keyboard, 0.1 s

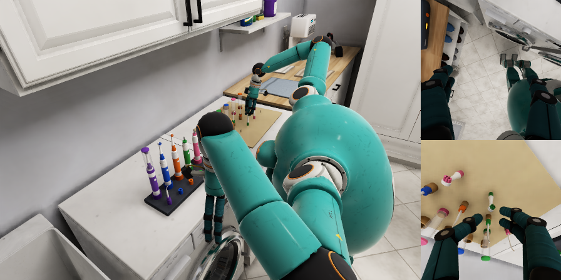R 158 670 1276, -25 97 -1, 11 1 -99, 29, tips 0 -23 145, 12 23 147, -12 22 146. L -11 495 424, 0 100 -1, 27 1 96, 126, tips 0 75 145, 12 -74 147, -12 -74 147. Base. Camera 772, -4 55 83, 100 7 0

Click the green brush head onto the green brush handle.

R> a1 f12 x1
